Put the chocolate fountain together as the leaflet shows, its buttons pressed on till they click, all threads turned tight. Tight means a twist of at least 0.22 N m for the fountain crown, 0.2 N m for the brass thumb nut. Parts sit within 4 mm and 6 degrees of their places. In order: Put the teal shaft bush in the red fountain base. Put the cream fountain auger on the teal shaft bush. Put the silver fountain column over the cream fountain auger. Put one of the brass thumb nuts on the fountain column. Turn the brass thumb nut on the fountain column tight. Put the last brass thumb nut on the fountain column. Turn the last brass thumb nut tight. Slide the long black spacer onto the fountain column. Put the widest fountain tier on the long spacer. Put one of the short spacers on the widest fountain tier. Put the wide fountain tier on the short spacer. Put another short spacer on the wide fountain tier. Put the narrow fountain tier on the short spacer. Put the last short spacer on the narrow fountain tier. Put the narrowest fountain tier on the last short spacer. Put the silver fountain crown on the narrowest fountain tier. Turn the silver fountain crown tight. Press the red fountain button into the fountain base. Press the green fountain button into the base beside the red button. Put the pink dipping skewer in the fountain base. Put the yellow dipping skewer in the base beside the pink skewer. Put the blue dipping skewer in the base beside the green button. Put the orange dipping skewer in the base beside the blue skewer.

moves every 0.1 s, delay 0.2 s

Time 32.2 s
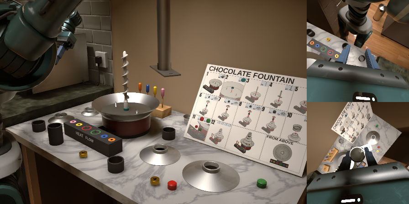C518 R506487476545589509519500402039e483464400 L405547510470571436409500542046e349505568

R472476541500488499500e481490537
R470480543500487500500e480493537
R470485544500487500500e479496538
R470490546500486501500e478500539
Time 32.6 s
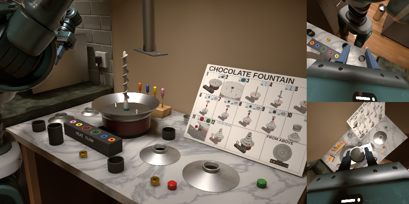C518 R494477495542589516536500407039e475459417 L405547510470571436409500542046e349505568

R470496545500485501500e478503538
R470501544500484501500
R476506536499487501500
R484511524499491501500
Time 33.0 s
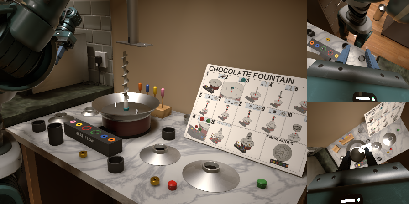C518 R480475515536590525557500418039e466461434 L405547510470571436409500542046e349505568

R492510512
R498505503500498500500
hold
hold
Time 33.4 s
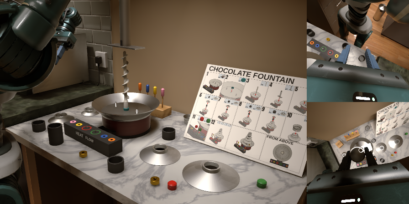C518 R476479522533591527564500423039e464463440 L405547510470571436409500542046e349505567

hold
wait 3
R499498499
hold
hold
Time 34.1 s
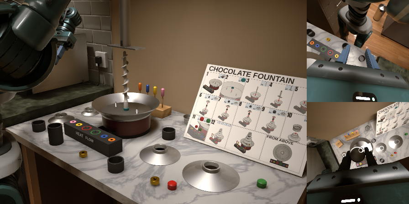C518 R476479522533591527564500423039e464463439 L405547510471571436409500542046e349505567

hold
R497505499501500500500
R495511499501500499500
R496517500
R498522500
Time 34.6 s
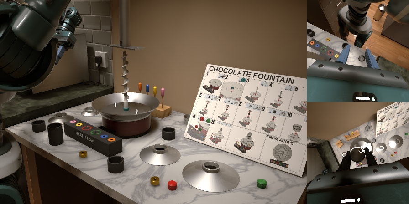C518 R475481522533590528564501423039e466463438 L405547510471571436409500542046e349505568

R500529500
R501536500
R500544500
R499550500
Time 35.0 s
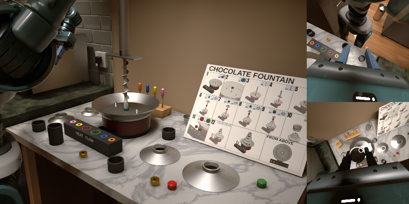C518 R475493522534590528564500423039e472466435 L405547510471571436409500542046e349505568

R500552500
R500551500
R500549500e510513502
R499545500
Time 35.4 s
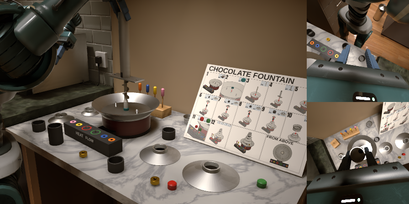C518 R475512522533590528564501423039e478471434 L405547510471571436409500542046e349505568

R499534499
R500523499
R500511499
hold
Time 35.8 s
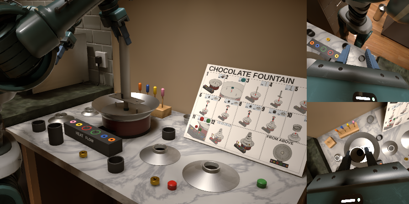C518 R475532522533590528564500423039e482477436 L405547510471571436409500542046e349506568

hold
hold
R499499500
R498501499
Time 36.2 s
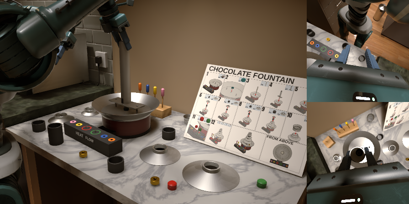C518 R475535522533590528564500423039e483478436 L405547510471571436409500542046e349506567

R498503499
R500504500
R500507500
R500509500
R499511500
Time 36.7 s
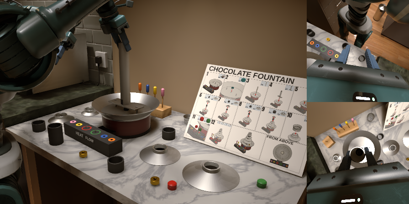C518 R474537522533590528564500423039e483479436 L405547510471571436409500542046e349505568

R499510500
R500506499
R500501499
hold
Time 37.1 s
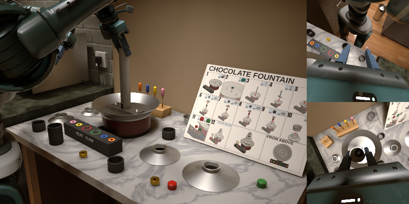C518 R474542522533590528564500423039e484480437 L405547510471571436409500542046e349505568

hold
R500500500500500500513
hold
hold
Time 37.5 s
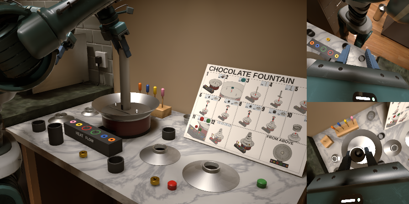C518 R474542522533590528564501423044e484480437 L405547510471571436409500542046e349505568

R500500500
hold
hold
R498493498
R495480495
